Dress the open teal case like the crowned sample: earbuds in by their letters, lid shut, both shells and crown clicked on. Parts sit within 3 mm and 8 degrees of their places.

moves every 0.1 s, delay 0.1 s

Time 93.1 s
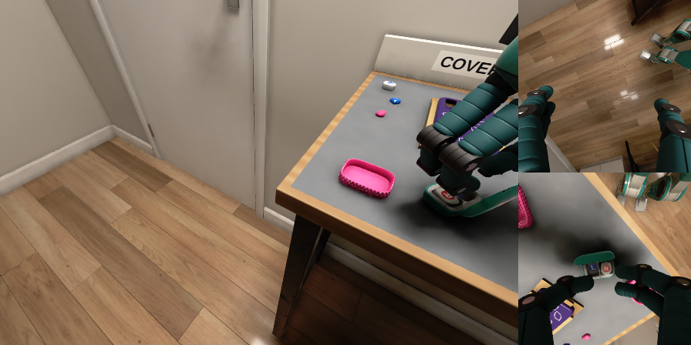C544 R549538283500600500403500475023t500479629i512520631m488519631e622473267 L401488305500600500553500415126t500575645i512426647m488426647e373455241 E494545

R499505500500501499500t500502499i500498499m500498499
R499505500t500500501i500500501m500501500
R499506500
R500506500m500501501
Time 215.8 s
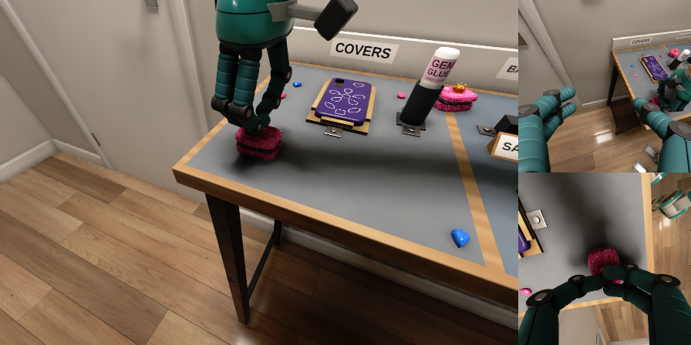C545 R502539308500600501446501416000t500491630i512506631m488505631e574473293 L441486326550564558576500435075t500546646i512455647m488455647e370471234 E494545

Rt500502498i500497498m500497498
R500503500t500502498i500497498
R500506500i500497499
R500507500t500501500i500499500m500499500
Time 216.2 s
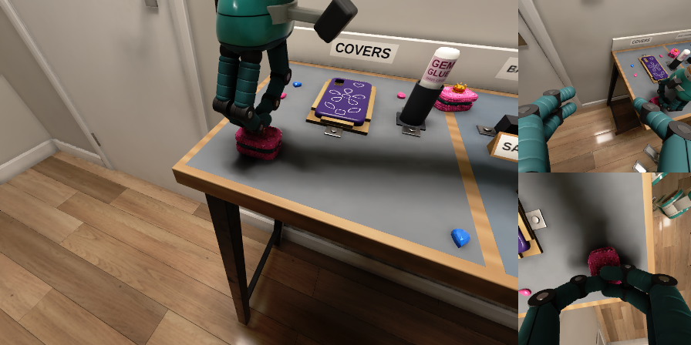C545 R502540308500600501445501416000t500493629i512503630m488503630e574473293 L441486326550564558576500435075t500546646i512455647m488455647e370471234 E494545

R500507500
R500509500t500502499i500498499m500498499
R500512500
R500514500i500499501
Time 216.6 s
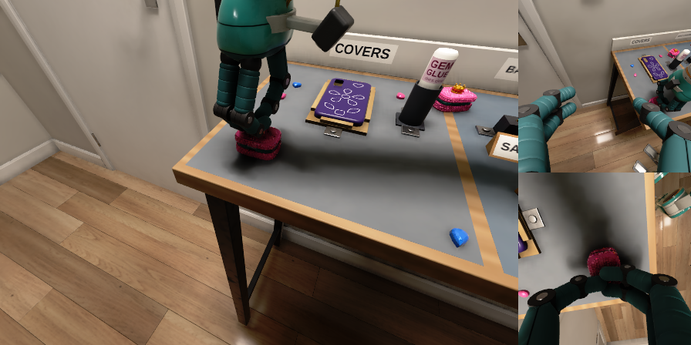C545 R502541308500600501446501416000t500493627i512503628m488503630e574474293 L441486326550564558576500435075t500546646i512455647m488455647e370471234 E494545

R500515499
R501516499
R501516499
R501517500
hold
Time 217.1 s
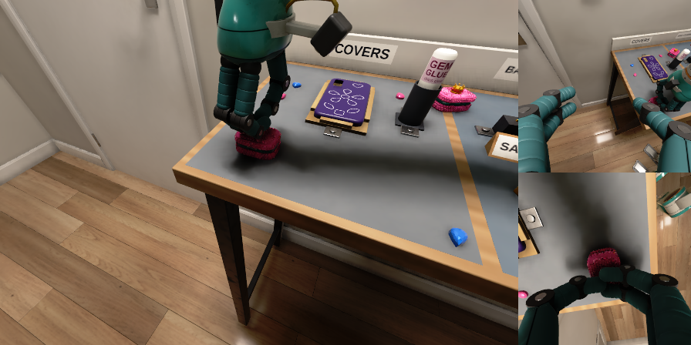C545 R505539312499600501445501416000t500493626i512502626m488502629e577473297 L444485330550565558576500435075t500546646i512455647m488455647e373469239 E494545

hold
R501517499
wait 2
R501518499
hold
R501519499
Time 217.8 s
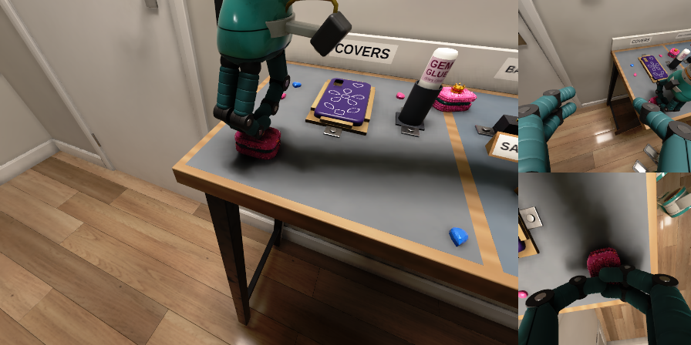C545 R505539312499600502445501416000t500493625i512502626m488502629e577473297 L444484330550564558576500435075t500546646i512455647m488455647e373469239 E494545

hold
R501520499
hold
hold
R502520499
R503520499
R503521499
R503522499
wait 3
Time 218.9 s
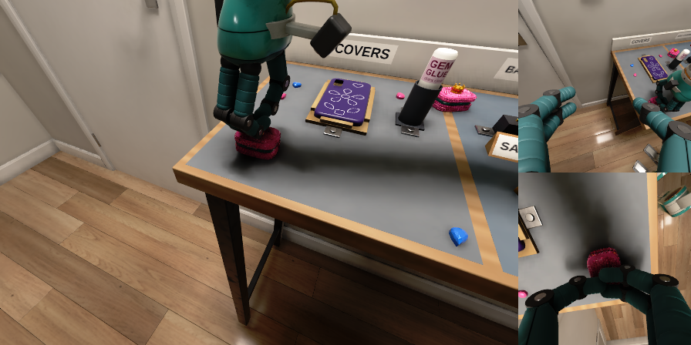C545 R504540312499600502446501416000t500493625i512502625m488502628e577473297 L444484330550564558576500435075t500546646i512455647m488455647e373469239 E494545

R503517499
R503511498
R503504498
R502499499
R502494499
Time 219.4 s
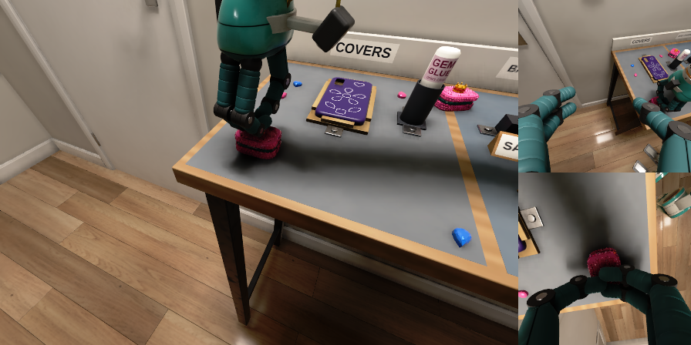C545 R502540308500600501446501416000t500494627i512502628m488502629e574474293 L440486326550564558576500435075t500546646i512455647m488455647e370471234 E494545

R501491499m500499500
R500492499t500497500i500503500m500503500
R499497499t500490502i500511501m500511501
R500500500t500486502i500516501m500516501
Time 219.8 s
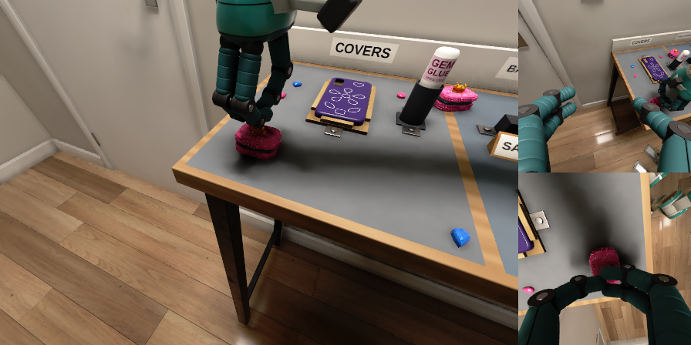C545 R502537308500600501446501416000t500492628i512504630m488504630e575472293 L440485326550564558576500435075t500546646i512455647m488455647e370470234 E494545

R500501500m500514500
Rt500494500i500508500
hold
hold
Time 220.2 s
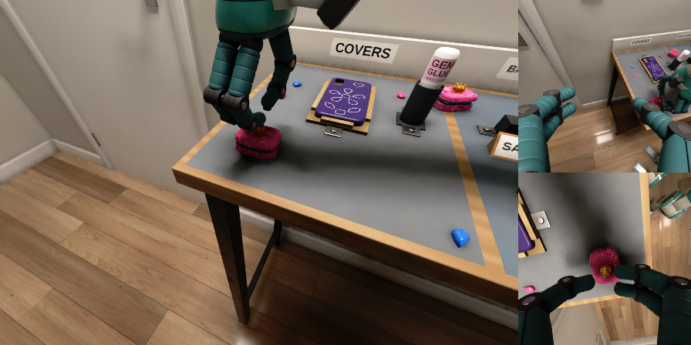C545 R502537308500600501445501416022t500480630i512519631m488519630e575472293 L441485326550564558576500435075t500546646i512455647m488455647e370471234 E494545

Rt500499500
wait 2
R500503499
hold
R500503500
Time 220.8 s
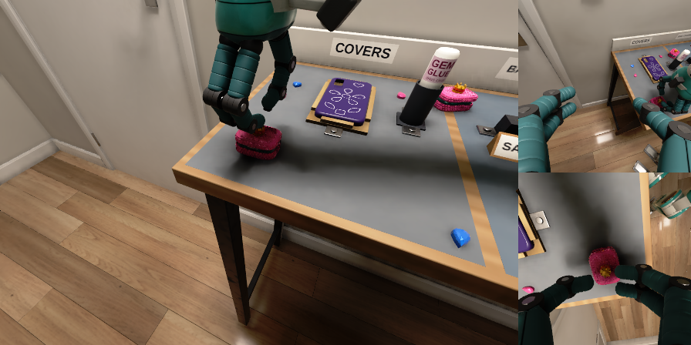C545 R502537308500600501445501416024t500479630i512520631m488520630e574472293 L441486326550564558576500435075t500546646i512455647m488455647e370471234 E494545

R500502500
hold
hold
R500503500
R500506499499500500500
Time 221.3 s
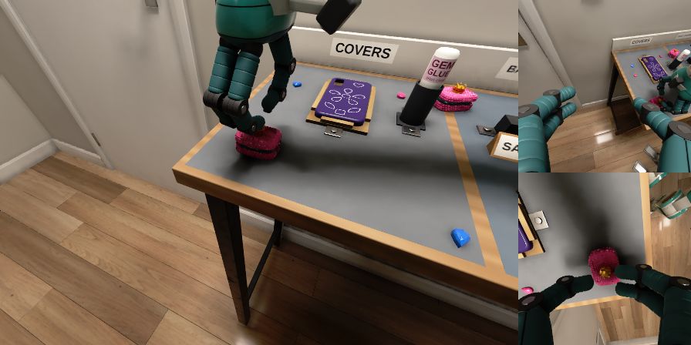C545 R502538308500600501446501416024t500479630i512520631m488520630e574472293 L441486326550564558576500435075t500546646i512455647m488455647e370471234 E494545

R500508499
R500508500
R500507500
R500506500
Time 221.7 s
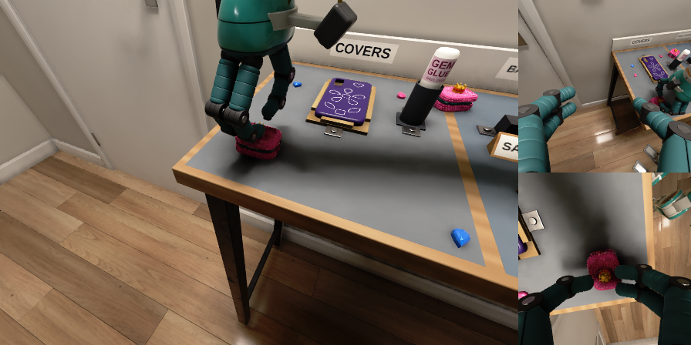C545 R502540307500600500446500416024t500479630i512520631m488520630e574474293 L441486326550564558576500435075t500546646i512455647m488455647e370471234 E494545

R500505500
R500504500
R500503500
hold
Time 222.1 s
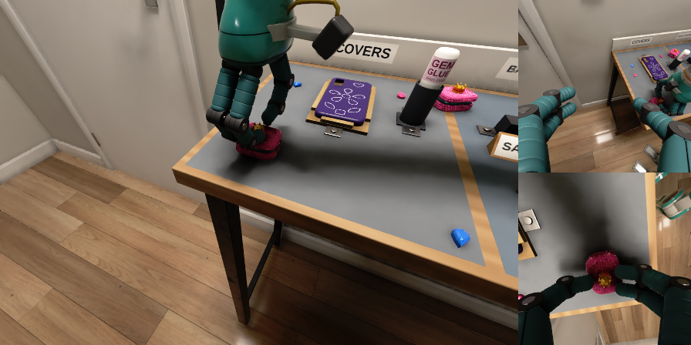C545 R502542307500600500446500416024t500479630i512520631m488520630e574475293 L441486326550564558576500435075t500546646i512455647m488455647e370471234 E494545

hold
Rt500505500i500496500m500496500
Rt500506500i500495500m500495500
Ri500495500
Rt500503500i500495500m500495500
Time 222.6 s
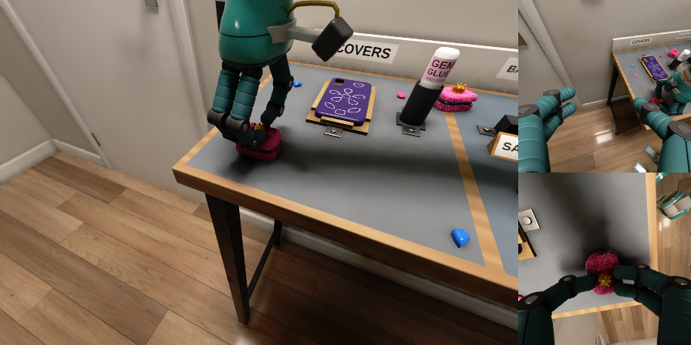C545 R502542307500600500446500416017t500482630i512517631m488517630e574475293 L441486326550564558576500435075t500546646i512455647m488455647e370471234 E494545

Rt500503500i500495500m500495500
Ri500495500m500495500
Rt500503500i500495500m500495500
Rt500499500i500495500m500501500
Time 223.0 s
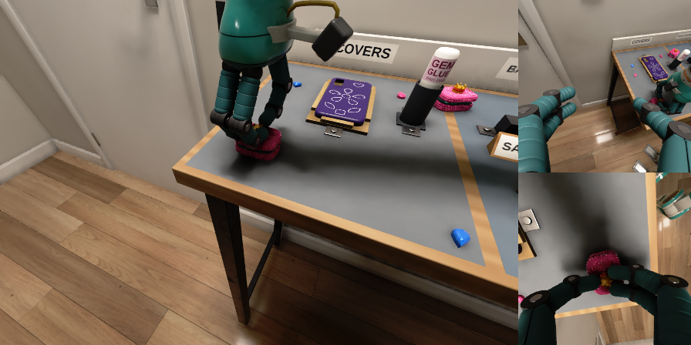C545 R502542307500600500446500416008t500486630i512511631m488512630e574475293 L441486326550564558576500435075t500546646i512455647m488455647e370471234 E494545

Ri500495500m500501500
Rt500501499i500499499m500498499
Rt500504498m500497499
Rt500503498
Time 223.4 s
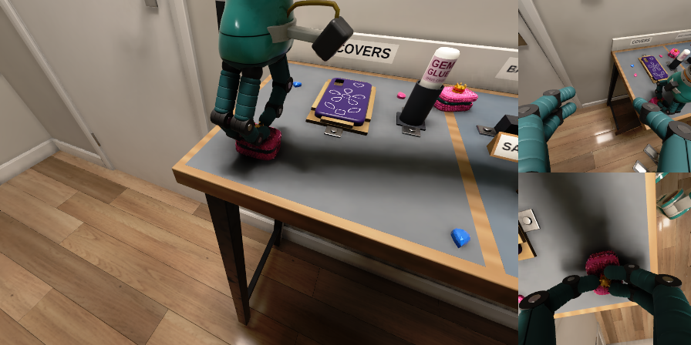C545 R502542307500600500446500416007t500485630i512508631m488512631e574475293 L441486326550564558576500435075t500546646i512455647m488455647e370471234 E494545

Rt500503499i500499499
hold
Rm500497499
hold
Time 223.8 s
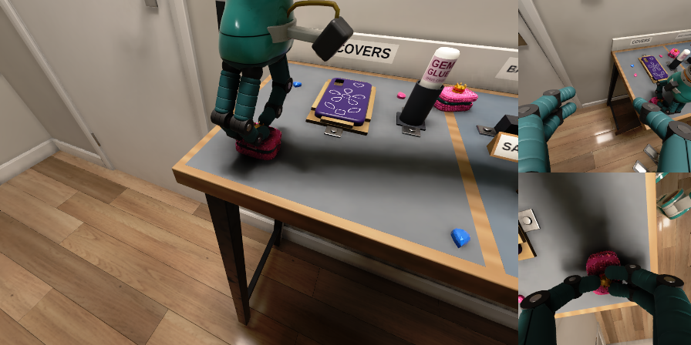C545 R502542307500600500446500416006t500487629i512509631m488511631e574475293 L441486326550564558576500435075t500546646i512455647m488455647e370471234 E494545

hold
hold
R500500500
R500499500
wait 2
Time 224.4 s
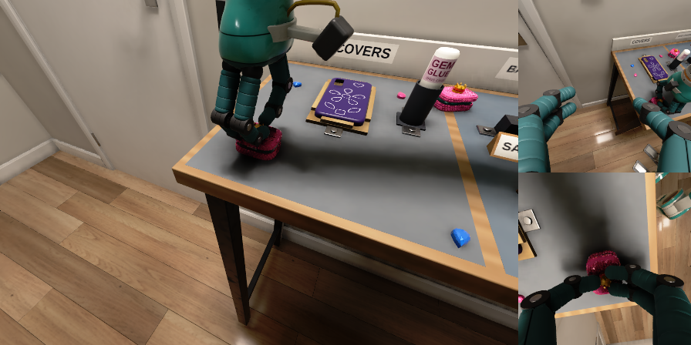C545 R502542307500600500446500416006t500487629i512509631m488511631e574475293 L441486326550564558576500435075t500546646i512455647m488455647e370471234 E494545

hold
R500499500
R500497500
R500496500i500498499m500496498
R500496500
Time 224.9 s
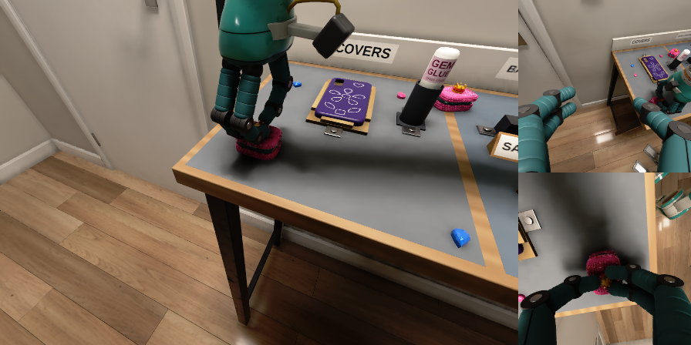C545 R502542307500600500446500416006t500487629i512509631m488511631e574475293 L441486326550564558576500435075t500546646i512455647m488455647e370471234 E494545

R500497500
R500497500
hold
hold
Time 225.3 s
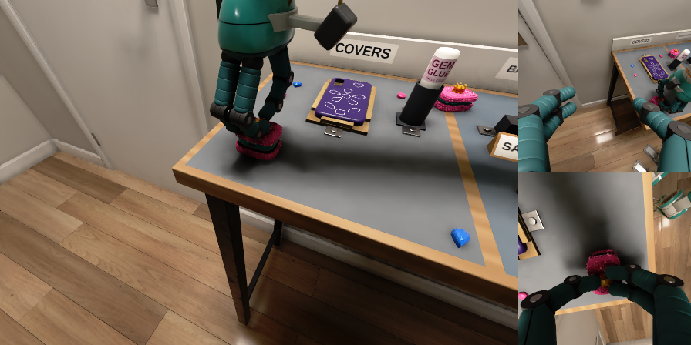C545 R502540307500600500445500416006t500487629i512509631m488511631e574474293 L441486326550564558576500435075t500546646i512455647m488455647e370471234 E494545

hold
R500496500
R500492500
R500488500
R500487500
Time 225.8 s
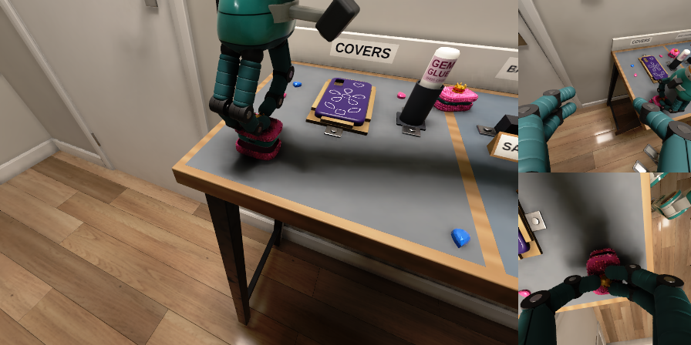C545 R502538307500600500445500416006t500487629i512509631m488511631e575473293 L441486326550564558576500435075t500546646i512455647m488455647e370471234 E494545

R500487500
R499489500
R500492500
R500496500
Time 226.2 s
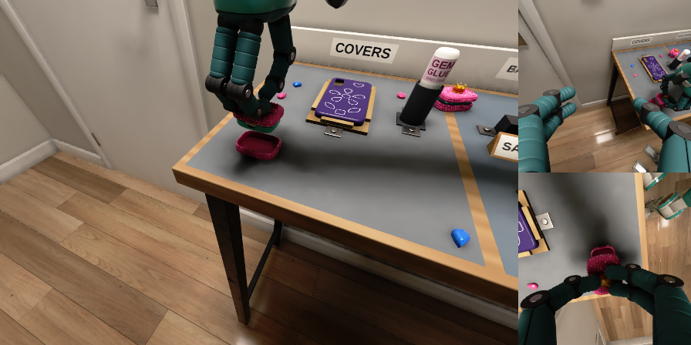C545 R502533307500600500446500416006t500487629i512509631m488511631e575470293 L441486326550564558576500435075t500546646i512455647m488455647e370471234 E494545

hold
hold
hold
R500504500499498500500
R500508500499497500500t500502500i500497498m500495497
